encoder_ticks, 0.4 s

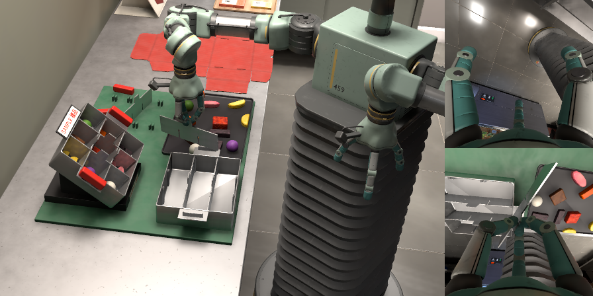R joints 83 64 -70 115 -129 129 -5, 414 -335 183, -4 5 -100, -99 -17 3, 0, tips 0 -9 146, 5 4 145, -5 4 146. L joints 116 48 -89 112 -112 127 -69, 419 233 311, 0 0 -100, 0 -100 0, 142, tips 0 82 147, 71 -41 147, -71 -41 147. Torso joints 402. Base. Camera 1588 746 1259, -63 -51 -59, -65 76 4
2995,2782,1247,3353,575,3511,1994,0,0,-9,146,5,4,145,-5,4,146,3364,2598,1030,3322,778,3492,1265,142,0,82,147,71,-41,147,-71,-41,147,402,0,0,2048

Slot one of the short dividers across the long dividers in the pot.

3015,2613,1205,3285,585,3471,1853,23,0,13,132,-20,-11,123,21,-11,123,3364,2599,1031,3324,778,3492,1266,142,0,82,147,71,-41,147,-71,-41,147,402,0,0,2048
